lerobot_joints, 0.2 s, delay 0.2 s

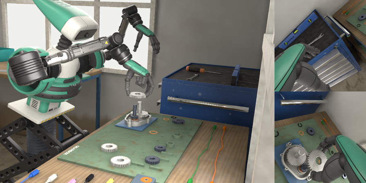R joints 124 52 -83 117 84 -75 42, 520 -86 142, -1 0 -100, 89 45 -1, 55, tips 15 10 124, 24 80 125, 6 81 125, -11 42 56, -22 42 51. L joints 57 94 15 125 103 -102 37, 380 330 265, 0 0 -100, -100 0 0, 96, tips 15 12 123, 21 -106 124, 4 -106 125, -13 -107 122, -28 -104 102. Torso joints 119. Base. Camera 962 -1169 422, -37 90 -23, 92 39 5
{"right_j1.pos": 123.8, "right_j2.pos": 51.7, "right_j3.pos": -83.3, "right_j4.pos": 117.2, "right_j5.pos": 84.4, "right_j6.pos": -74.6, "right_j7.pos": 41.8, "right_grip.pos": 57, "right_thumb_x.pos": 14.7, "right_thumb_y.pos": 10.4, "right_thumb_z.pos": 124.4, "right_index_x.pos": 24.0, "right_index_y.pos": 80.1, "right_index_z.pos": 125.3, "right_middle_x.pos": 6.4, "right_middle_y.pos": 81.0, "right_middle_z.pos": 125.2, "right_ring_x.pos": -10.5, "right_ring_y.pos": 42.4, "right_ring_z.pos": 56.2, "right_little_x.pos": -21.7, "right_little_y.pos": 41.5, "right_little_z.pos": 51.1, "left_j1.pos": 56.7, "left_j2.pos": 93.5, "left_j3.pos": 15.0, "left_j4.pos": 124.9, "left_j5.pos": 103.0, "left_j6.pos": -102.0, "left_j7.pos": 36.6, "left_grip.pos": 100, "left_thumb_x.pos": 15.0, "left_thumb_y.pos": 12.0, "left_thumb_z.pos": 123.1, "left_index_x.pos": 21.1, "left_index_y.pos": -105.7, "left_index_z.pos": 124.2, "left_middle_x.pos": 4.0, "left_middle_y.pos": -106.2, "left_middle_z.pos": 125.3, "left_ring_x.pos": -12.5, "left_ring_y.pos": -106.9, "left_ring_z.pos": 121.5, "left_little_x.pos": -28.1, "left_little_y.pos": -104.4, "left_little_z.pos": 102.2, "t1.pos": 118.9, "forward.pos": 0.0, "left.pos": 0.0, "turn_left.pos": 0.0}

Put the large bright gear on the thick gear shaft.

{"right_j1.pos": 123.8, "right_j2.pos": 50.1, "right_j3.pos": -83.0, "right_j4.pos": 116.5, "right_j5.pos": 84.2, "right_j6.pos": -74.7, "right_j7.pos": 42.6, "right_grip.pos": 42, "right_thumb_x.pos": 16.2, "right_thumb_y.pos": 34.4, "right_thumb_z.pos": 120.6, "right_index_x.pos": 22.6, "right_index_y.pos": 66.9, "right_index_z.pos": 123.4, "right_middle_x.pos": 6.3, "right_middle_y.pos": 69.0, "right_middle_z.pos": 122.9, "right_ring_x.pos": -10.7, "right_ring_y.pos": 42.6, "right_ring_z.pos": 55.8, "right_little_x.pos": -20.8, "right_little_y.pos": 40.8, "right_little_z.pos": 51.9, "left_j1.pos": 56.8, "left_j2.pos": 93.3, "left_j3.pos": 15.0, "left_j4.pos": 124.9, "left_j5.pos": 102.9, "left_j6.pos": -102.2, "left_j7.pos": 36.7, "left_grip.pos": 100, "left_thumb_x.pos": 15.0, "left_thumb_y.pos": 12.0, "left_thumb_z.pos": 123.1, "left_index_x.pos": 21.1, "left_index_y.pos": -105.7, "left_index_z.pos": 124.2, "left_middle_x.pos": 4.0, "left_middle_y.pos": -106.2, "left_middle_z.pos": 125.3, "left_ring_x.pos": -12.5, "left_ring_y.pos": -106.9, "left_ring_z.pos": 121.5, "left_little_x.pos": -28.1, "left_little_y.pos": -104.4, "left_little_z.pos": 102.2, "t1.pos": 118.9, "forward.pos": 0.0, "left.pos": 0.0, "turn_left.pos": 0.0}
